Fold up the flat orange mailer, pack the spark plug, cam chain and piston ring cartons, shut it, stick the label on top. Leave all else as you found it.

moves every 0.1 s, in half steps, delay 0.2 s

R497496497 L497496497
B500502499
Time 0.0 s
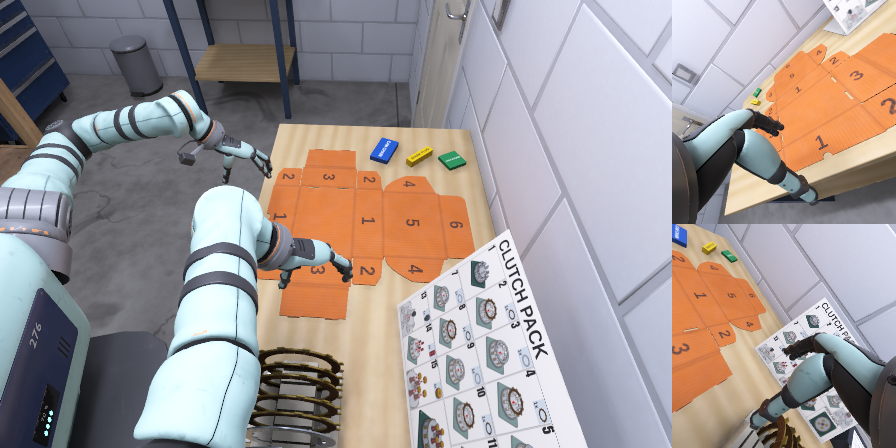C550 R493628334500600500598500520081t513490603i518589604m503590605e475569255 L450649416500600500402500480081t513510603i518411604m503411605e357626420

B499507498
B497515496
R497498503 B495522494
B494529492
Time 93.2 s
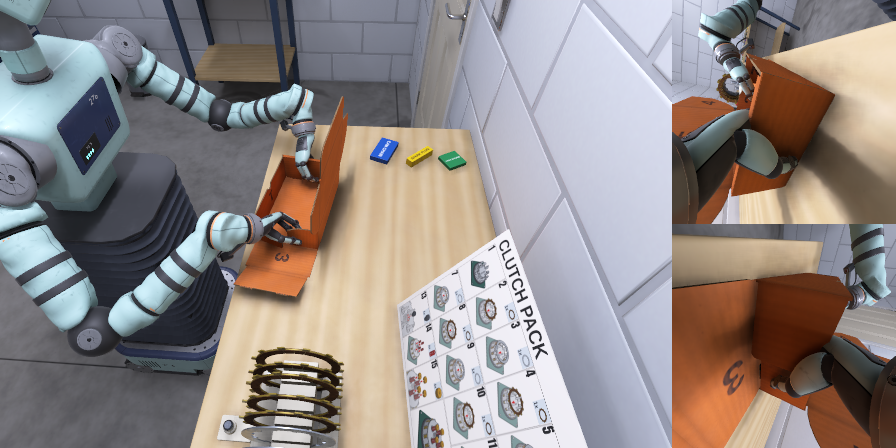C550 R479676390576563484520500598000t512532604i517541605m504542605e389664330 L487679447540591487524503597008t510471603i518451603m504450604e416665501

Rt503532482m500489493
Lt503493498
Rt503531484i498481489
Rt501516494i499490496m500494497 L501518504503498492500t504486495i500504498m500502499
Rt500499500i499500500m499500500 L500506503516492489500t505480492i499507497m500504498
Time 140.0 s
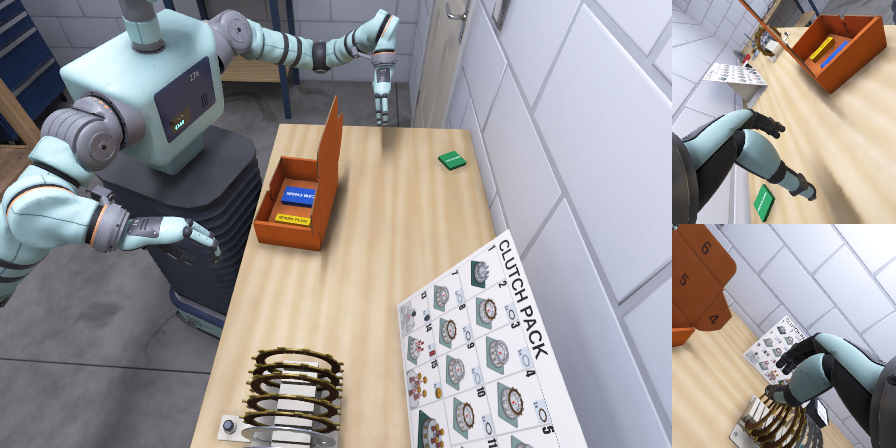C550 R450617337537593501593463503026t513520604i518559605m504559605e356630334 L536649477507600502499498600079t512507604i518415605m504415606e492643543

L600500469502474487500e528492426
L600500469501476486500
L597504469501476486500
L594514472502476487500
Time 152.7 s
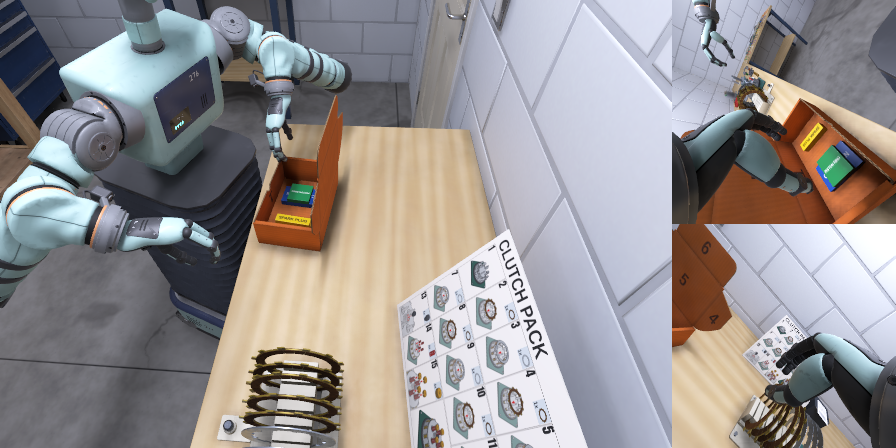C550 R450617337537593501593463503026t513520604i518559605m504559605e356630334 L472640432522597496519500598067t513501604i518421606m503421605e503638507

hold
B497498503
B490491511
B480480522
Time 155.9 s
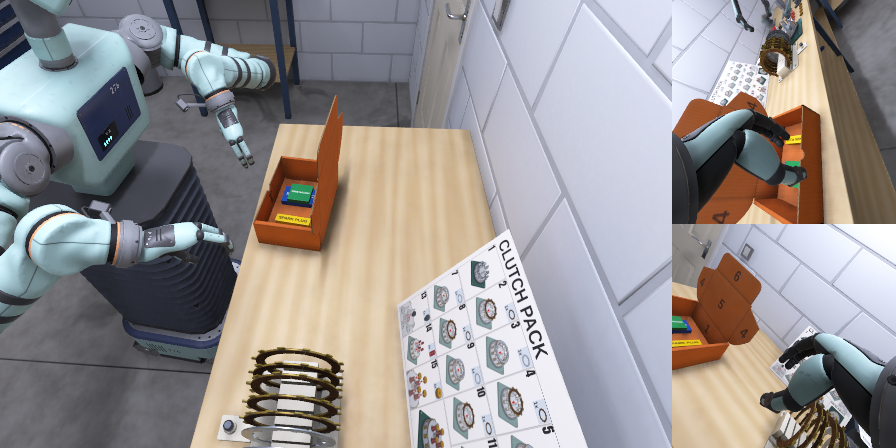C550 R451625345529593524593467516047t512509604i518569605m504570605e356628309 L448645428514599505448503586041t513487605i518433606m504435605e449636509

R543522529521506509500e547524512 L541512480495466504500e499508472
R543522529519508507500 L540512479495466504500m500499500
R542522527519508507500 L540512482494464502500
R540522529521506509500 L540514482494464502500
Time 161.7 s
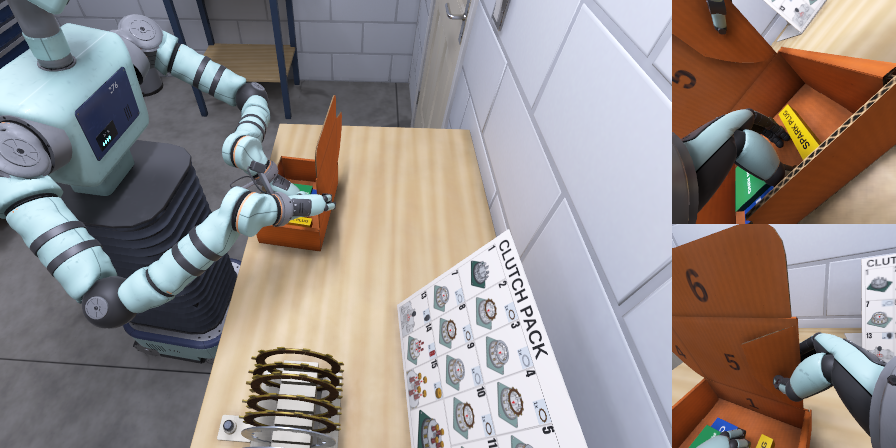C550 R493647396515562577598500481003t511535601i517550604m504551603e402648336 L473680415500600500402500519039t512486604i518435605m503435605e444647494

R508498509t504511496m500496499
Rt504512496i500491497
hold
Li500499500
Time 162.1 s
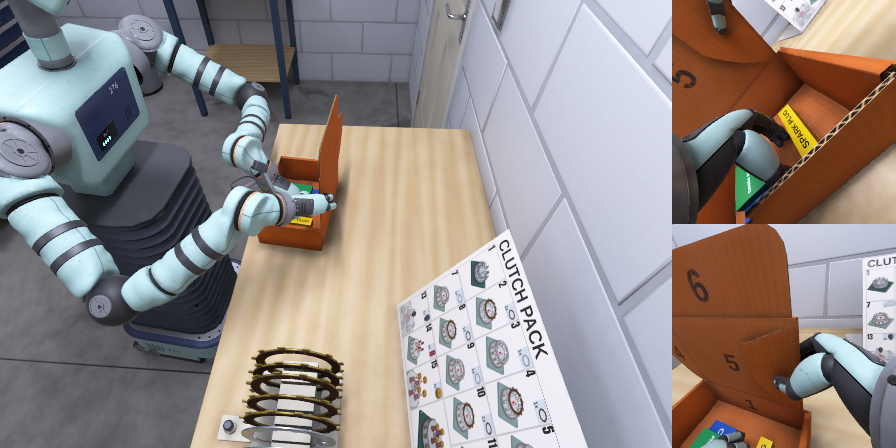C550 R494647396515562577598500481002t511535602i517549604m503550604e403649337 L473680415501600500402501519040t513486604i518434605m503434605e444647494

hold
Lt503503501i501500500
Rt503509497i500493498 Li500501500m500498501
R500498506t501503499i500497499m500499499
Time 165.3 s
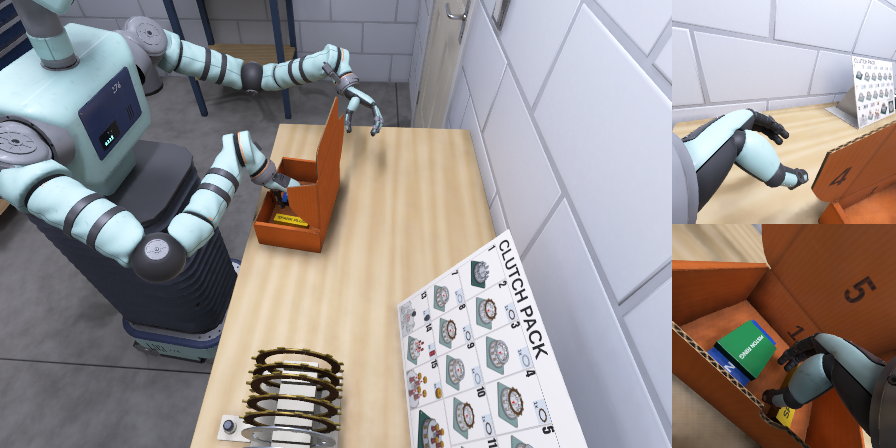C550 R474678416500600499598500481039t512514605i518565605m503565605e420638353 L519647455485561423402500519049t513491604i518430605m504430605e439647523

Rt501500500
Rt502499500
Rm501499500
R499518498
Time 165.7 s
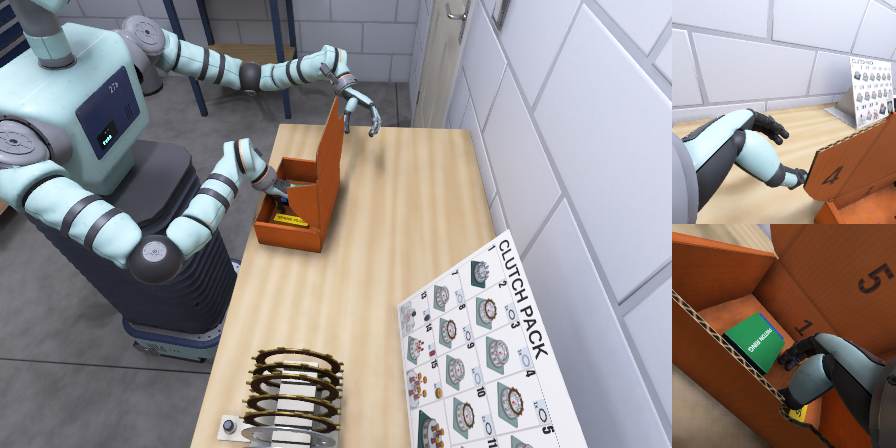C550 R474680416500600500598500481039t511514604i518565605m503566605e419641353 L518647454485561422402501519049t513491604i518430605m504430605e439648522

Rt503499501
L500498497
Ri499501501m500500501 L502498496
Rt504500501
hold
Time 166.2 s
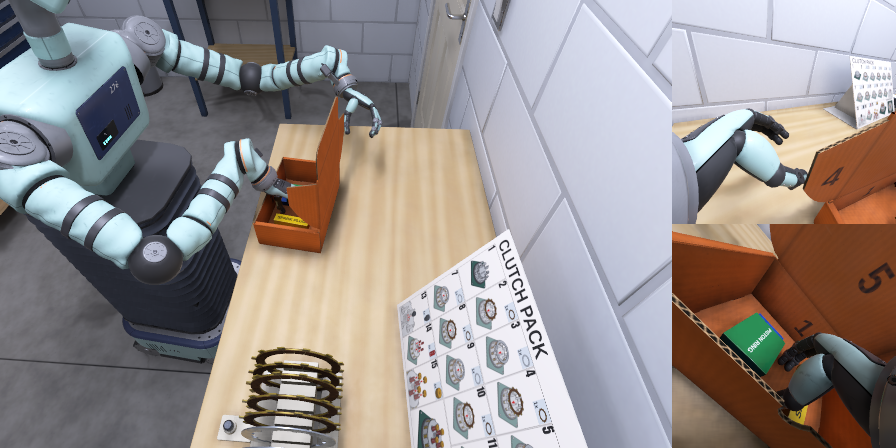C550 R474680416500600500598500481039t511513604i518565605m504565605e419641353 L518647454485562423402501519049t513491604i518430605m504430605e440648522

Ri500502501
Rt505500501m500501501
Ri500503500 L489498499
L472498498500502500500
Rt506500501 L457500500498504501500
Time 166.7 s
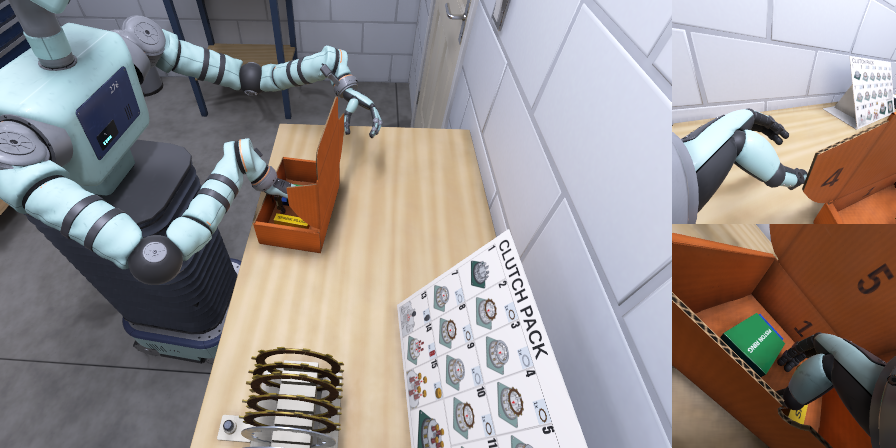C550 R474680416501600500598499481039t511513604i518564606m503565605e419641353 L518647454485562423402501519049t513491604i518430605m504430605e440648522

L450504500
Rm500502500 L452506496t501501500
L457506490e479522510
Rt507500500 L463506484t502503500e483520502
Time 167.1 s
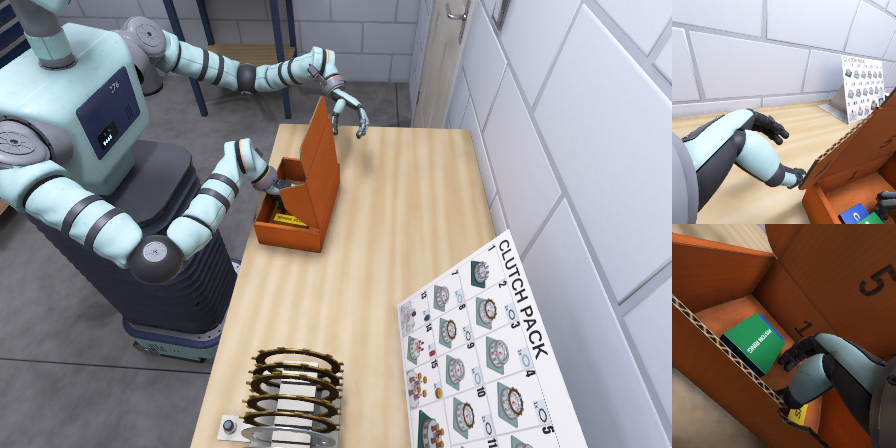C550 R474680416500600500598500481039t511513605i518566605m503565605e419641353 L509648454484561423402500520046t512489604i518430605m504430605e435651527

L468504478t502504500
L474502472
L478502471t501505500
L484498469t501500500i500501500
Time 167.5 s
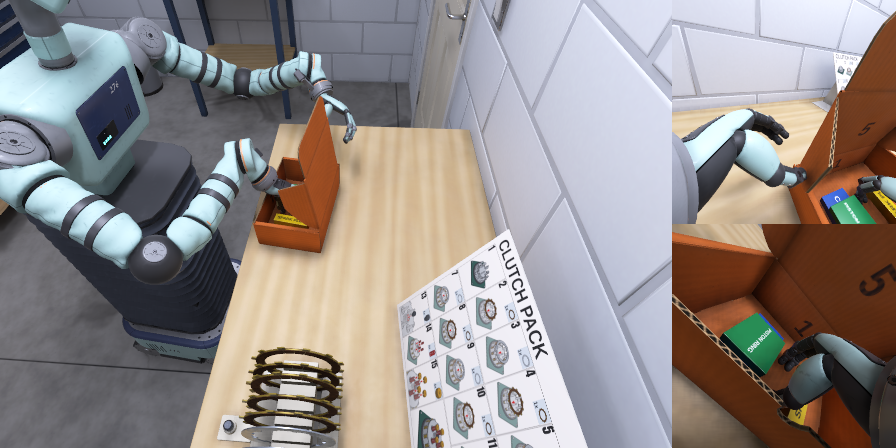C550 R474680416500600500598500481040t511513604i518566605m504565605e419641353 L501649450484561423402500521046t512489604i518430605m504430605e431655528

Rt508500501 L488496468t501493500i500505500m500502500
L493494467t501487499i499508500m500504500
Ri500501500 L498494467t501481497i499512499m500506499
Rt508499501m500501501 L504494468m500506499
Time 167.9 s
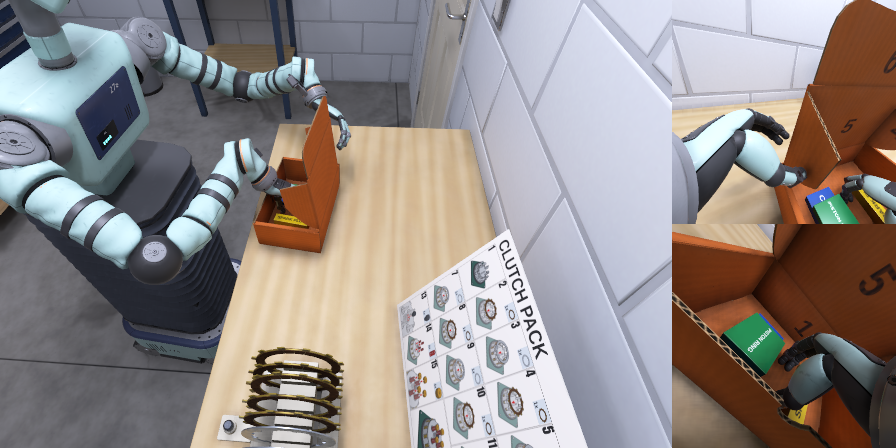C550 R474680416500600500598500481040t512513604i518566605m504565605e419641353 L497649444484561423402500521042t513487604i518433605m504431605e431656526

L505494472t502486497i500511498m500505499
Rt509499500i500500501 L505492475t503487497i500511498m500506500
L506494479t503488497i500512498m500507500
Rm500502501 L506496482t503489497i500512498m500507499
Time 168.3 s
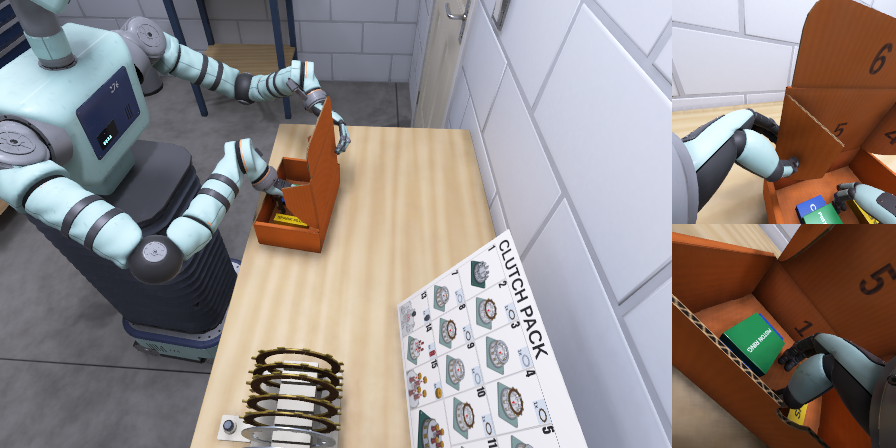C550 R474680416500600500598500481040t512513605i518566605m504565605e419641353 L498648438484561423402500521022t511473602i517440604m504437604e434656522

L507494484t502490497i500511498m500506499
Ri500501500 L507494486t502490497i500510498m500505499
Rt503501501 L507496489t502491497i500509498m500504500
Rt502501501 L505496490t503491497i500508498m500504500
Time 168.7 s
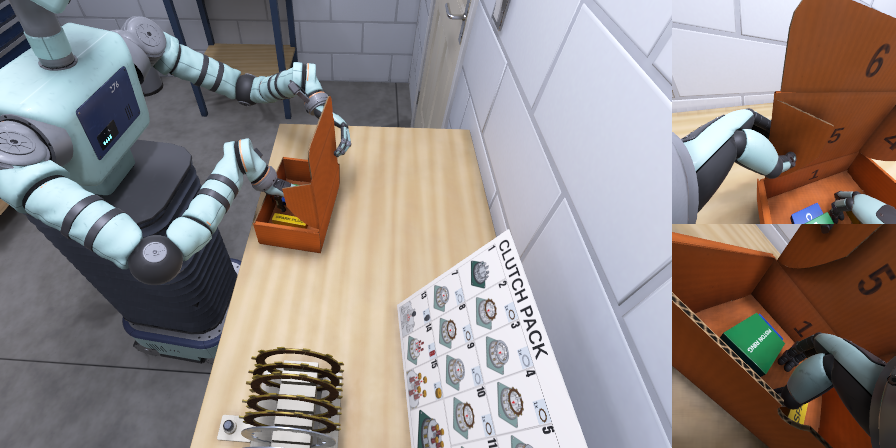C550 R474680416501600500598499481040t517512604i518565606m504565605e419641353 L499647435484561423402500521007t512466601i517448604m504445603e435655519

Rt501501501 L505496490i500508498
Rt500501501 L505496490t503491497m500503500
L505496490t503490496i500508497m500503499
Rt499500500 L504496489t503489496i500509497m500503499
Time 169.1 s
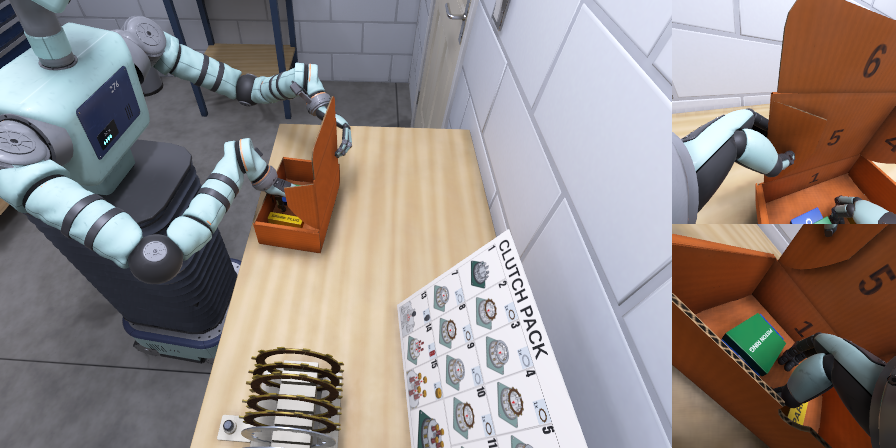C550 R474680416500600500598500481040t516513605i518566606m503566605e419641353 L501647434484561422402500520003t511465601i517450604m504448604e436654518

Ri500499500 L504496489m500503499
Rt498500500 Lt504489496
Rt498500500 Lm500504499
Rt498500500
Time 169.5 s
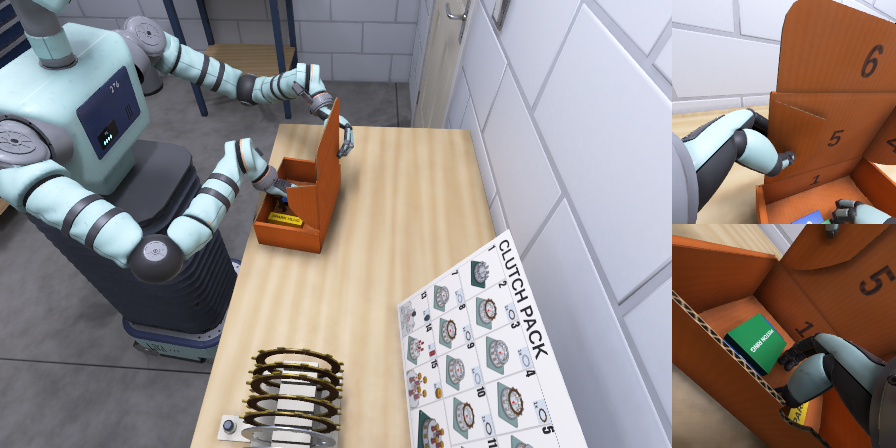C550 R474680416500600500598500481040t516513605i517566606m503566605e419641353 L502647433484561423402500520002t511464601i517450604m504449604e437654517

Rt497500500
hold
Rt496500500i501499499
Lt503491497i500508498m500503499
L499498496t501497499i500503499m500501499
R496514495t495496500i500503500m501504500 L498498501t500501500i500499500m500499500
R493494495t495489500i500509501m501510500 L499498508t500501500
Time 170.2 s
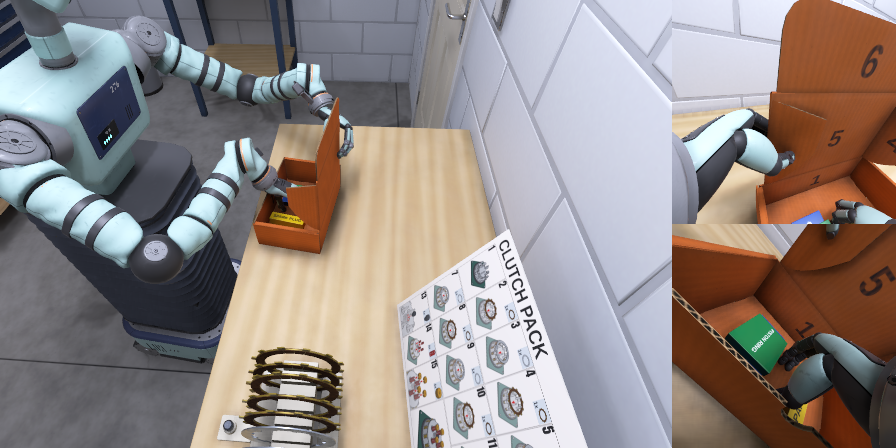C550 R474680417501600500598499480040t515513604i518565605m503566605e419641353 L502647433484561422402500520002t511464602i517450604m504449604e437654517

R493468495t494486500i500510501m501513500 L500498518t500499500
R496428498t498489499m500509500 L499496533t500499500
R491402502500500500500t501497500m500502500 L500496543502500499500t500501500i500499500m500498500
R489394502500502500500t503501500m499498500 L500496550t500511500i500491500m500491500e490500522
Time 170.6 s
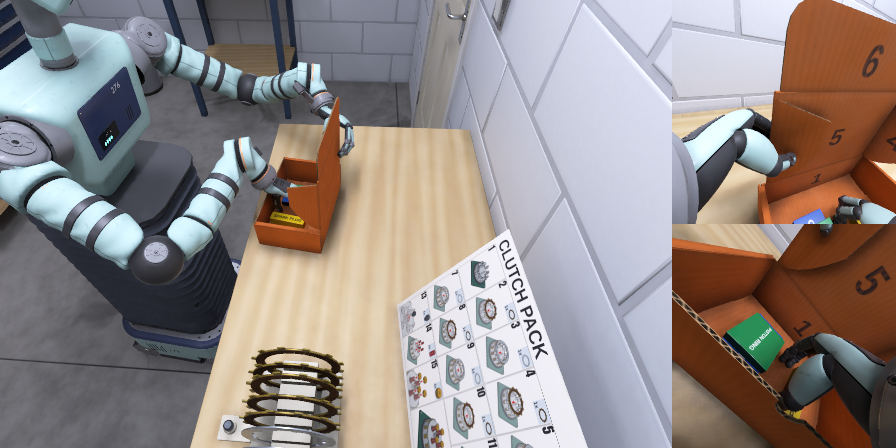C550 R474678416500600500598500480055t510505605i518572606m504574605e419640353 L502647435484561422402500521007t511467602i517448605m504448604e437654518

R482400494 L502498554t501508500i500495500m500495500e490502525
R460430469 L499498554t501512501i501491500m500493501e486500530
R441466440t501501500m500499500 L495496552502500499500t501502502i501501501m500502501
R450492417 L492478536504500486500i501503501m500504501
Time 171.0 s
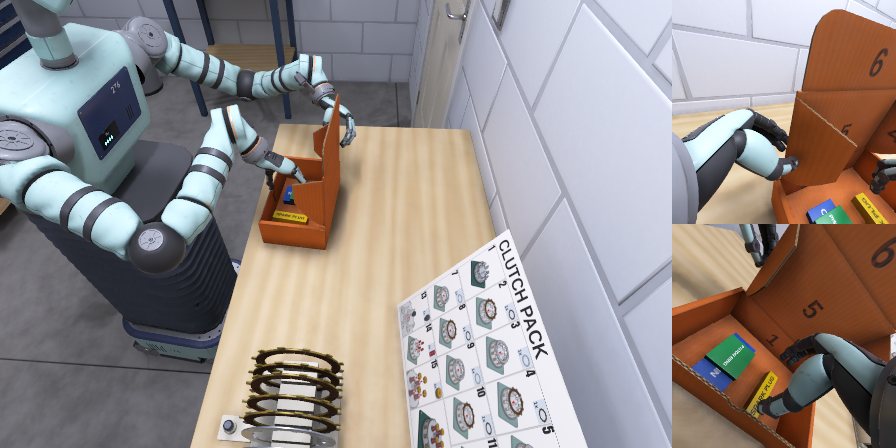C550 R472657416501600500598499480061t512503604i518575606m503576605e423629351 L503647445484561423402501521020t511474603i517442605m503441604e434654525

R473510407 L488460520508500472500t501497501i500504500m500505500
R501530418 L487438519510498465500t501498500m500501500
R519544439498502501500 L485426523510498465500t501493498i500505499m500502499
R520546467 L484420527510500465500t500499500i500503500m500501500
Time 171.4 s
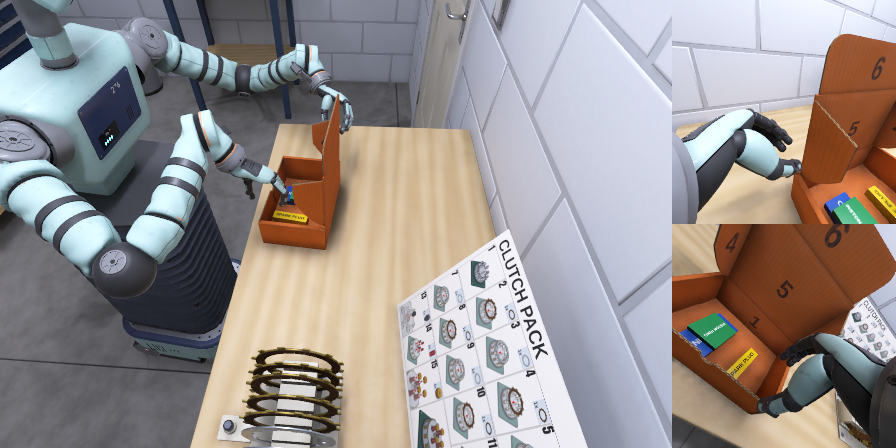C550 R463653400501600500598499480059t513503604i518575606m503575605e414626336 L502643454491565425403510521021t512477605i518443606m503444606e431653531

R511540491 L483418523510500465500i500502500e507480515
R501524502 L485420495508500467500e519484492
R497520500i500501500 L493430461508500467500
L502442438511498467500
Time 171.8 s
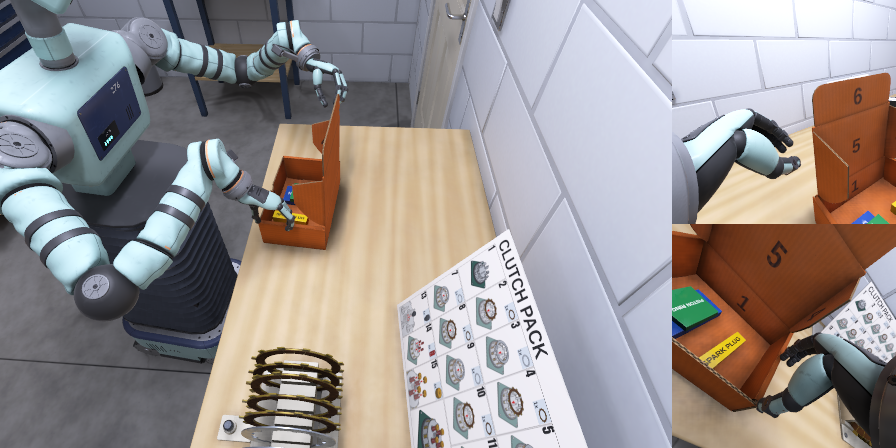C550 R466662392501600500598499479059t513503604i518574605m503575605e408633332 L499626460510571430409534521016t513474604i518446605m504445605e431649536

L506452427511498467500
L503452424510500465500
L500452423508500464500
L500454426508498464500
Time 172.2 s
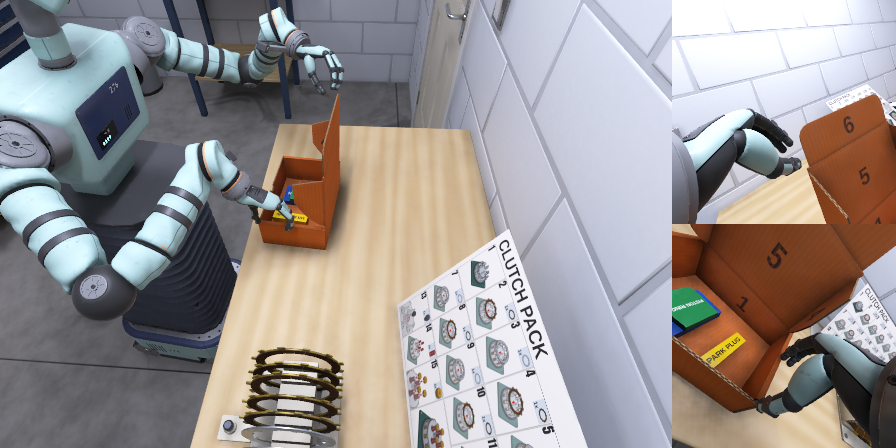C550 R466662392503600500598497479060t513503604i518575605m503575605e407634332 L499613449529571435420555524017t513475605i518446605m504445605e439645528

L500456426510498465500
Rt499502500 L500460423508500467500
Ri500501501 L499466422508500467500
L497484426510498465500
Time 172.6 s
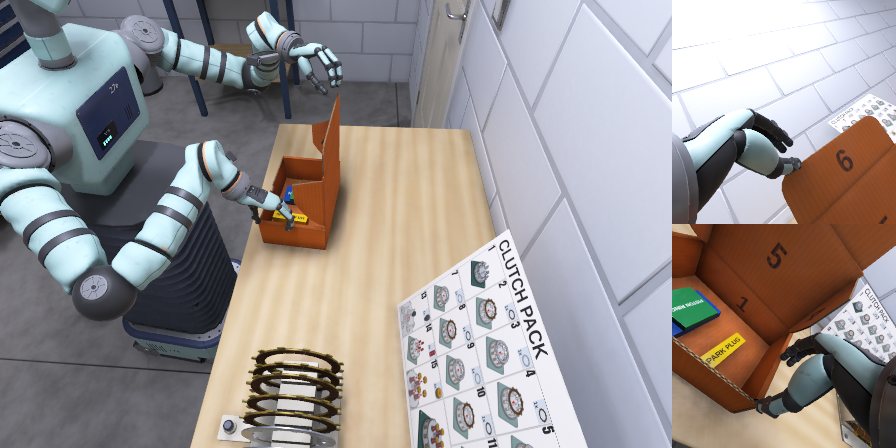C550 R466662392503600500598497479060t513503604i518575605m503575605e407634332 L499603433548565441437572528017t513475605i518446605m504445605e445643515

L497502432508498467500
L498512446506500479500
L502514462
L503508482
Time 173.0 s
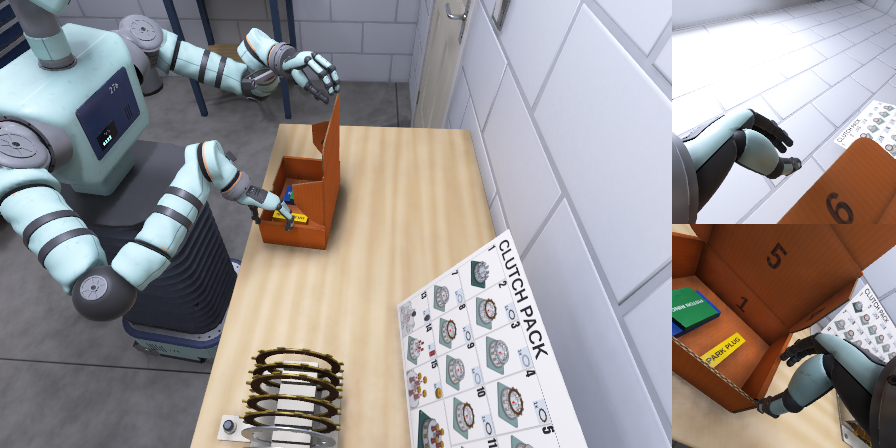C550 R466662392504600500598496479059t512503604i518575605m503575605e407634332 L499599417564554445457584533017t513475605i518446605m504445605e447643502

Rt501501501
hold
Ri501501501
hold
Rt501500500i500500501
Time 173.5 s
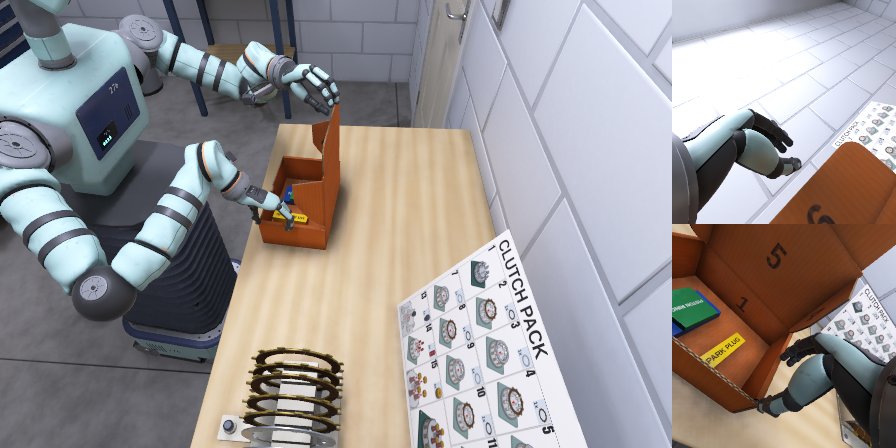C550 R466662392504600500598496479059t512504605i518575605m503575605e407634332 L499601412565553446459585534017t513476605i518446605m504445605e446644499

Rt501507500i500494500m500497500 L504500499
Rt501515499i499489499m500494499
Rt501520498i499486499m500493499 L503500500
Rt501516499i499488500
Rt501511499i500491500m500500501
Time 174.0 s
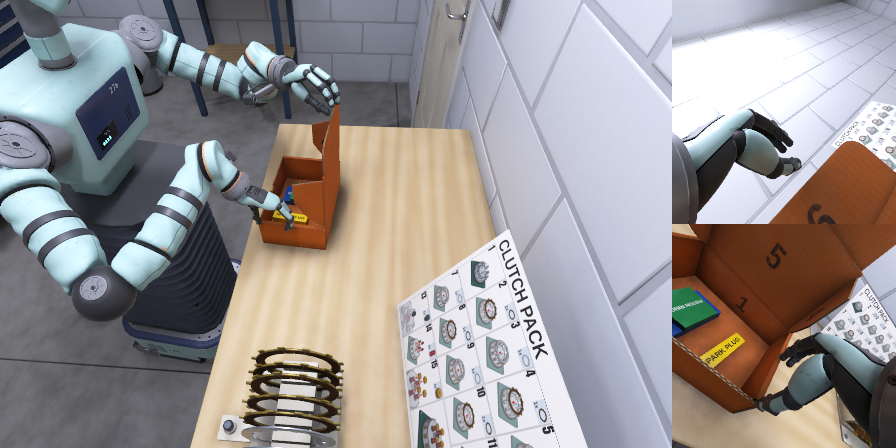C550 R466662391504600500598497479056t512505605i518574605m503573605e407634332 L499601412565553446459585534017t513476605i518446605m504445605e446644499

Rt501507500i500493500m500503501
Rt501503500i500495500 L514508501500498500500
Rt501501500i500496501m500503500 L535522507500494500500
Rt501500500i500497501 L529526509500494500500
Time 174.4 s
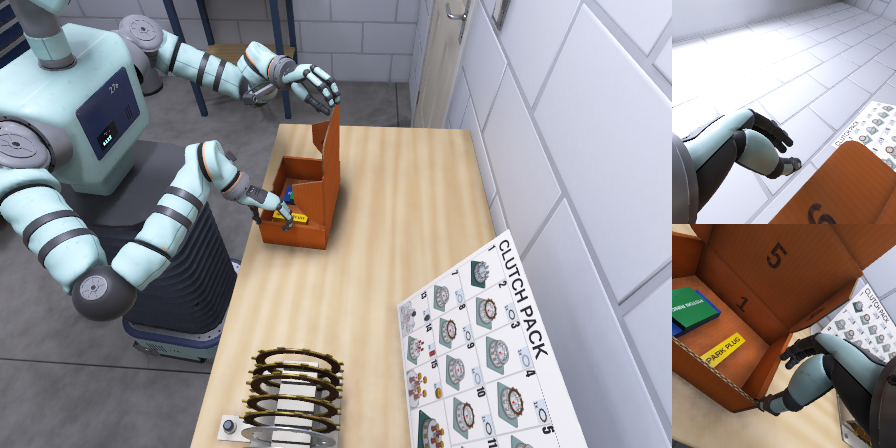C550 R466662392503600500598497479055t512505605i518575605m503570605e407634332 L499601412565553446459585534017t513476605i518446605m504445605e446644499

Ri500498501m500502500 L495516510
Rt501502500i500499501m500502500 L464508507
Rt501502500i500500501 L450510509t500501500
L444514508
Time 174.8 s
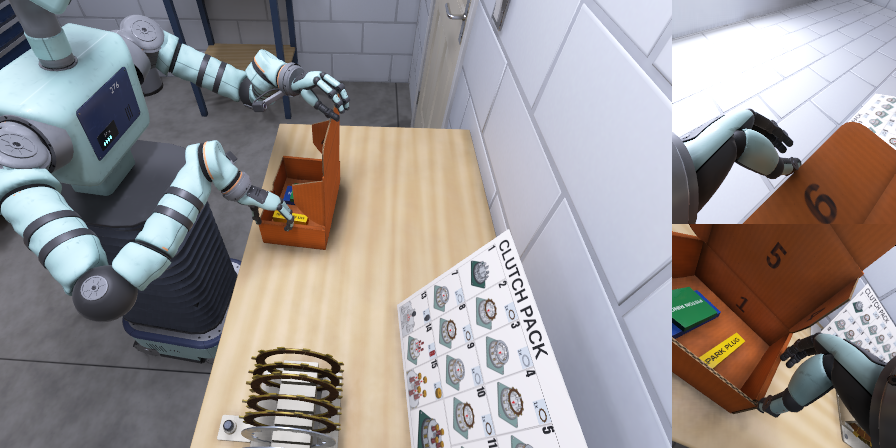C550 R466662391503600500598497479057t512504604i518574605m503573605e407634332 L503605414567553448459585533017t513475605i518446605m504445605e445646500

L444516508t500504500
Rt501500500 L454518505t500506501
Ri500499500 L469520503499500498500t500508501
L479524503497500497500t500510502
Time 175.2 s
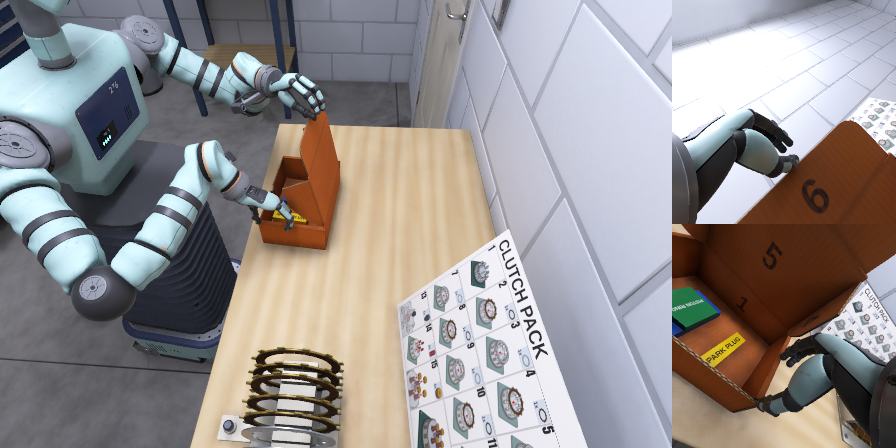C550 R466662392503600500598497479057t512505604i518575605m503574605e407634332 L491607416567553448459585533013t513471603i518446605m504445605e440653501

L486528502497500497500t500512502
L494532500497500497500t499515503
L507536496496500495500t499519504
L522538495495500494500t498522505
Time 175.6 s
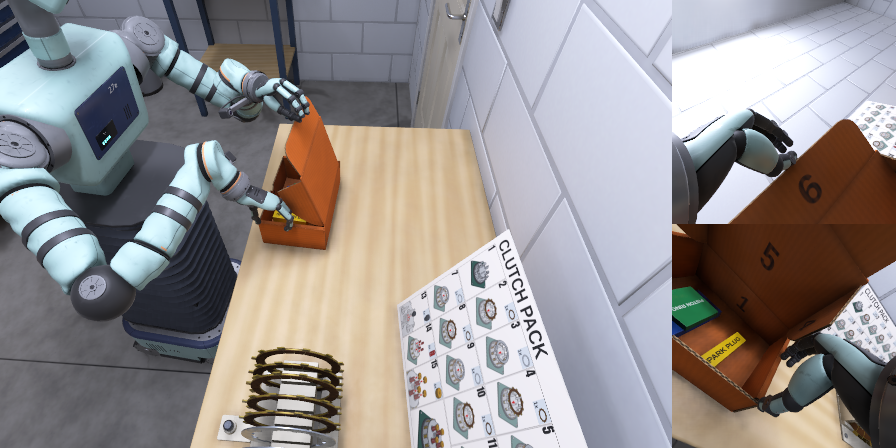C550 R466662392503600500598497479058t513505604i518576605m503574605e407634332 L484610418568550447461587531008t514466602i518446605m504445605e436659502

L530534492493500492500t498522504
L530530492t498517502
Rm500501500 L526530496499500496500t498511500
L520532499502500499500t499509500i500498500m500498500
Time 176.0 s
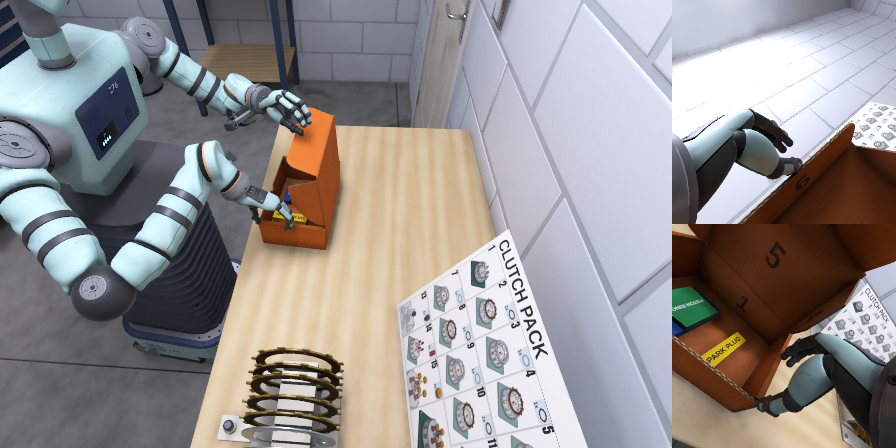C550 R466662391503600500598497479058t513504604i518575605m503574605e407634332 L486617417570545445464589527021t513479605i518446605m504445605e431663503

L514532504504500505500t499507499e496500517
L514524507508500512500t498509499i500496500m500496500
L514510504514498520500
R499506496t500499500i500501501m500501500 L513500500518496527500t496513500i500495500m500496500
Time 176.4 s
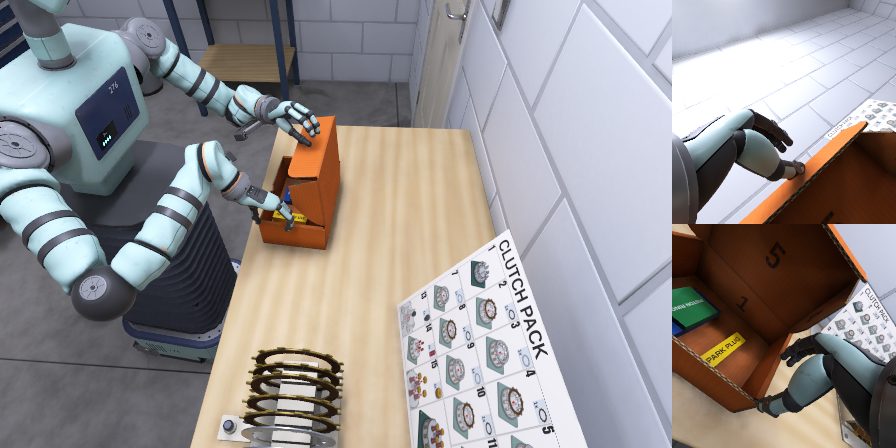C550 R466662391503600500598497479059t513504604i518575605m503575605e407634332 L489622417570545445464589528025t515482605i518445605m503444605e430665505

R495490485501500507500t500494500i500504501m500507500 L511496498520496530500t496512500
R498472470505500506500t500488499i499511500m500512500 L510496497520496530500t496514500i500495500m500496500
R505456456511500501500t500487499i499512499m500513500 L506496498519496528500t495513500
R514456449519500497500 L504496499521496527500t496514499i500496500m500495500
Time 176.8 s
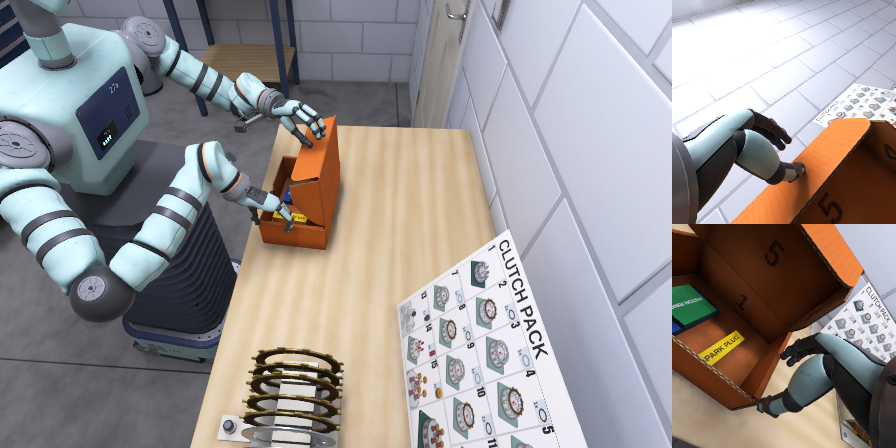C550 R466661390501600500598499479061t513503604i518577605m503577605e406633331 L491624417561563453448577537032t514484604i518440605m503440605e436658504

R524462445523498496500i500504499 L506496500521496527500t496511499i500497500
R538470449523498496500 L508498501519496528500t497510499i500495500m500495500
R553478460523500496500 L510500499519496528500t498507499e523458472
R562484474523500493500 L510502499518498527500t499507499i500495500m500495499
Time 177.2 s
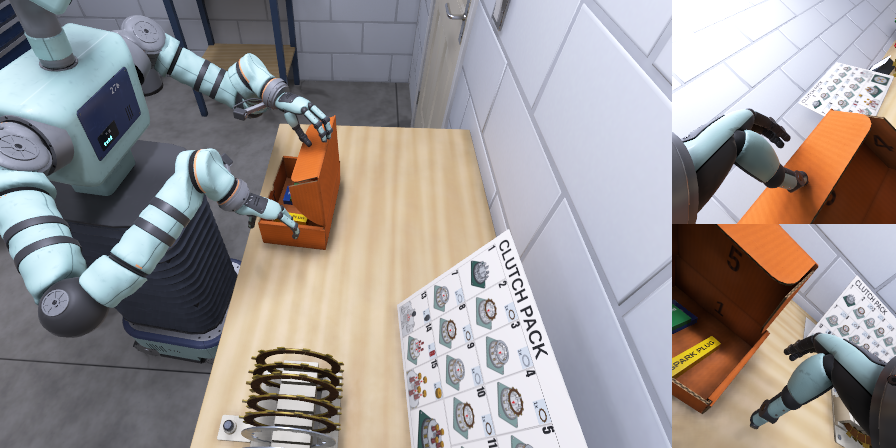C550 R469653379502599513598500480081t513490603i517589604m503589605e399629323 L493624417547581465433559545046t511494604i518435605m503435605e442650497

R566490485523498493500 L508502501518496527500t500504500m500497500
R569494491525498495500 L508502501518496527500t500504500i500496500m500495500
R570494493525500495500 L509504498518496527500t500502500i500497500
R569496494522500495500e534522537 L509506498518496527500t500503500i500495500m500495500
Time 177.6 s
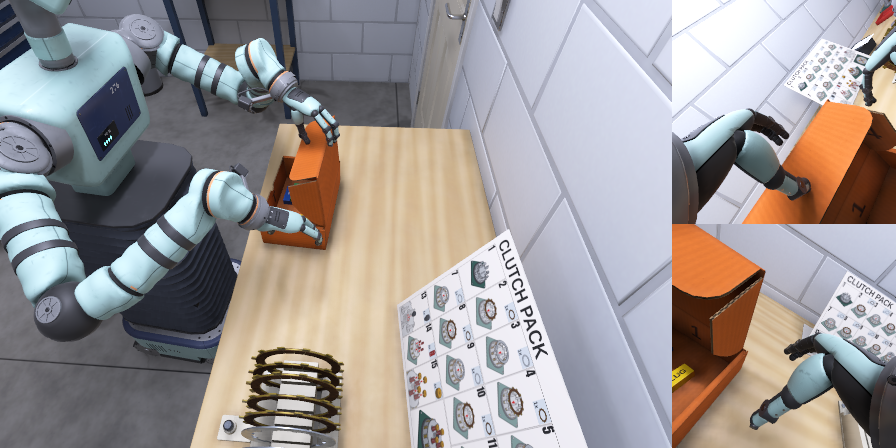C550 R482650373505595531598501481081t513490603i518589604m503589605e398631324 L494625417529593479421536550058t511500603i518430605m503430605e446642490

R570496495523500493500 L509506498518496527500t500501500
R566496497519500494500 L509508498518498527500t500502500i500495500m500495500
R557494499510500497500 L507508496518498527500t501500500
R538494502 L504506499514498520500t501499501e507460484
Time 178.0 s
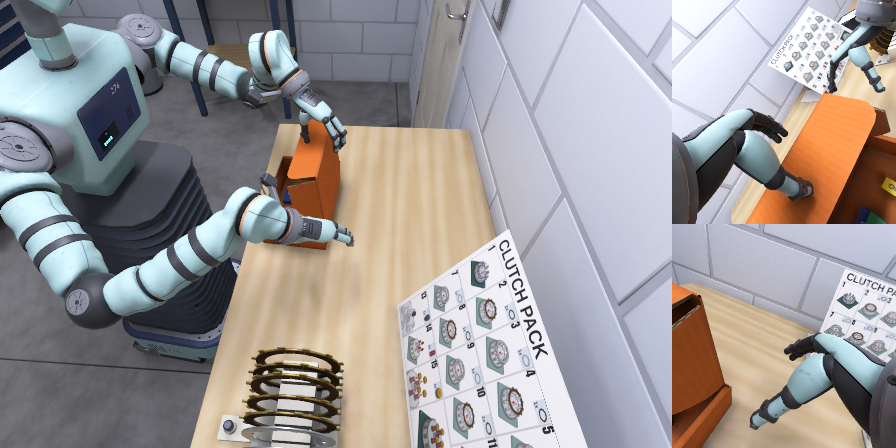C550 R498649371508588548598501482081t513490603i518589604m503589605e405635330 L496627416509599493415511551066t512504603i518425605m503425605e449633483

R517496504502500499500 L500502503507498508500t501497501
Lt501496501
Lt501494501
Lt501494501
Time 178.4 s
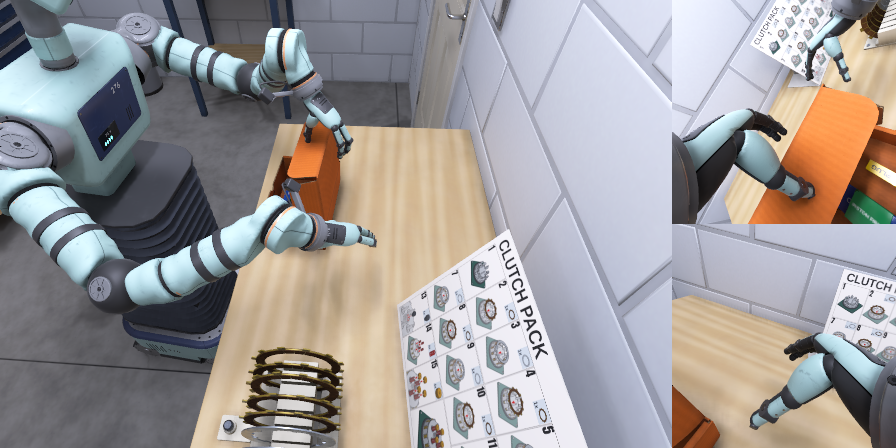C550 R507648370509585552598500483081t513490603i518589604m503589605e411633336 L497628416494600504414493550070t512505604i518422605m503422605e450625479

L498500501500500500500t501494501
Lt501493501
R497498503
R495498504 Lt501493501
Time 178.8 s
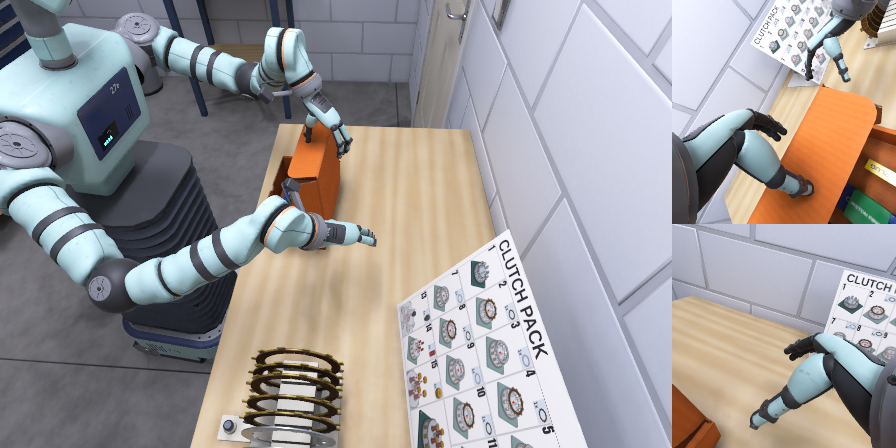C550 R507648370509585552598500483081t513490603i518589604m503589605e411633336 L497628416493600504414492550068t512503604i518422605m503422605e450625479

Lt502493500
hold
hold
hold
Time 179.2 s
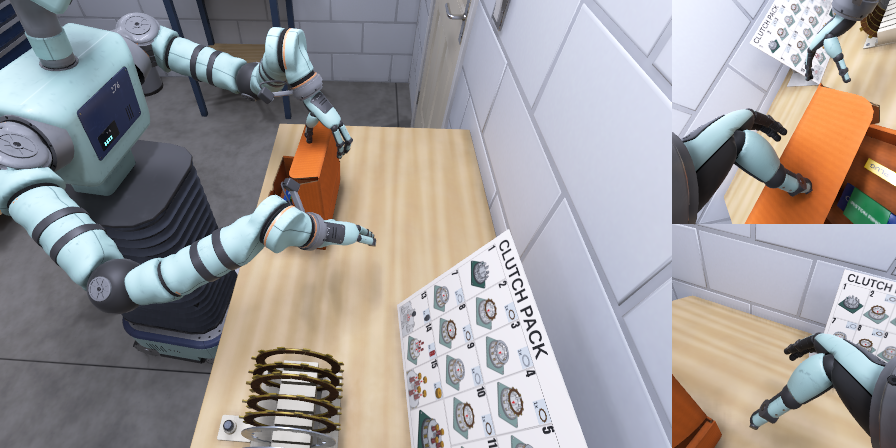C550 R507648370509585552598500483081t513490603i518589604m503589605e411634335 L497628416493600504414492550065t511500604i518422605m503422605e450625479

L490500503499498498500t502493500i500503500m500503500
L479500510500498500500t501493500i500505500m500505500
L467502510499498498500t501493500i500505500
L457504511496498495500t501496501i500505500m500505500
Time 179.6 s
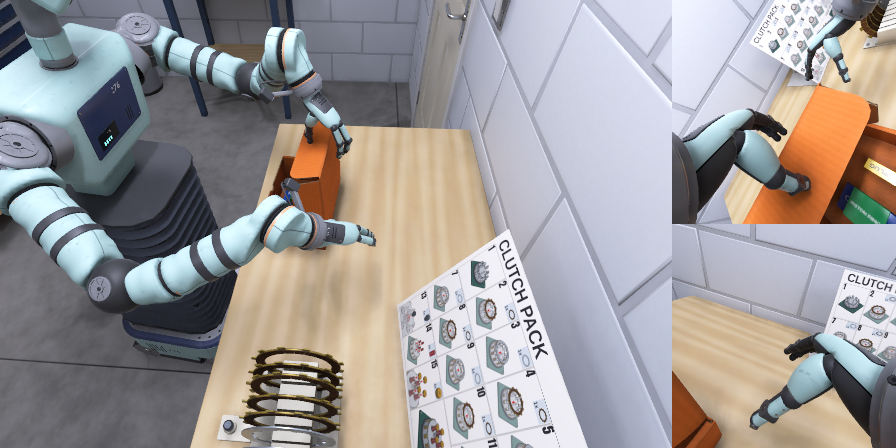C550 R507648370509585552598500483081t513490603i518589604m503589605e411634335 L496628416493600504413492549062t512497604i518423605m503422605e450625479

L449510512495500494500t501497501i500502500m500501500
L447516511496500493500t501494500i500503500m500501500
L445522510495500491500t501496500i500501500
L447528509494500490500t501502500i500499500m500499500
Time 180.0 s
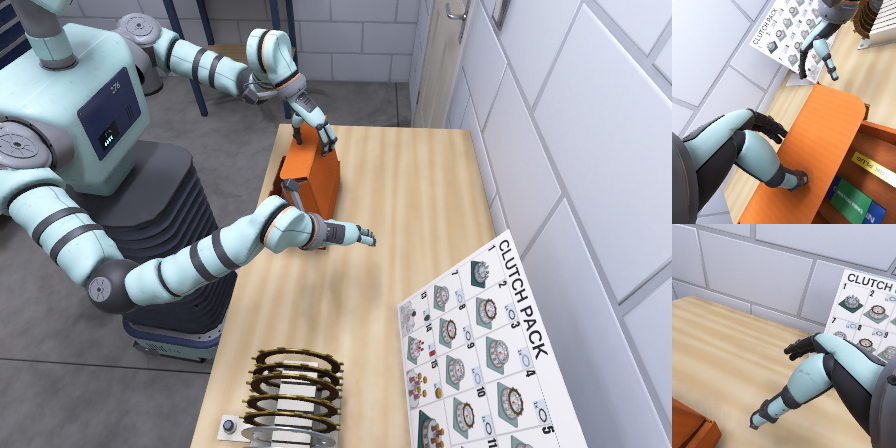C550 R507648370509585552598500483081t513490603i518589604m503589605e411634335 L488630418496600502413495549051t512492604i518429605m503428605e449631482

L448534507494500490500t501506500i500497500m500498500
L451540508494500490500t501505500i500499500m500499500
L456544507492500488500t501508500i500494500m500495500
L463546506492500488500t501505500i500497500m500498500
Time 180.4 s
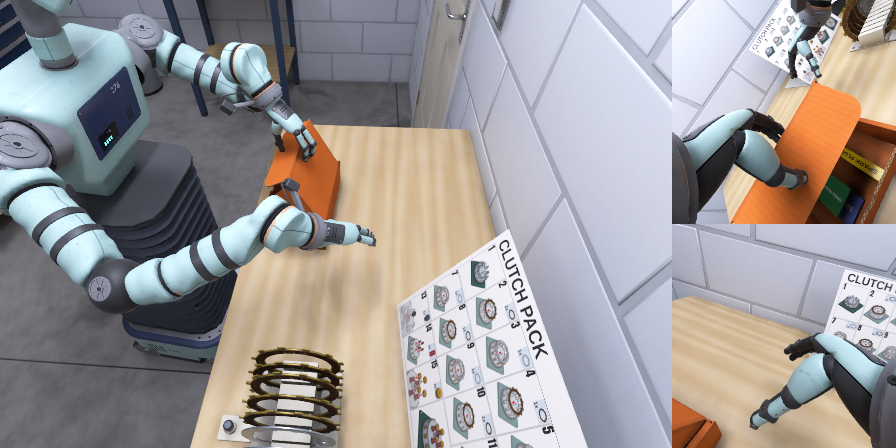C550 R507648370509585552598500483081t513490603i518589604m503589605e411634335 L477636420504600499413504548053t512492604i518427605m503427605e447640487

L470542505492500488500t501509500i500492500m500494500
L477536504492502488500
L487520503495502491500t501506500
L494506502
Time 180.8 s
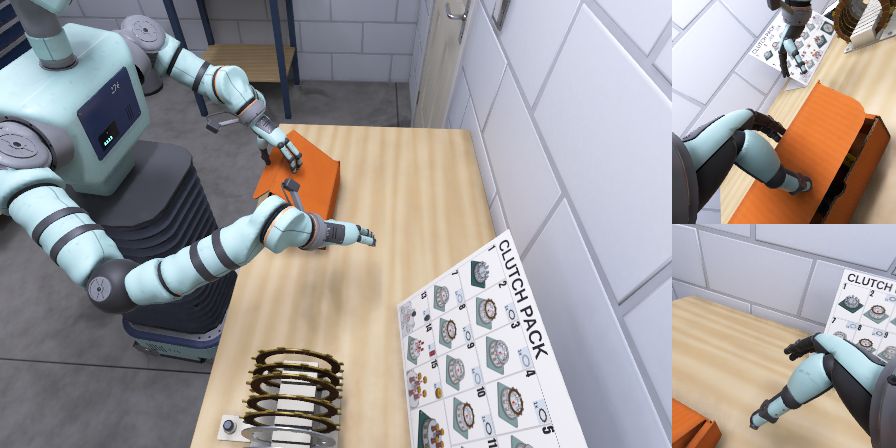C550 R507648370509585552598500483081t513490603i518589604m503589605e411634335 L470645420513599493413515548065t513500604i518422605m503423605e441652493

Lt500495501i500503501m500502500
Lt499490501i500506501m500503500
R500500506
R511514528502500499500
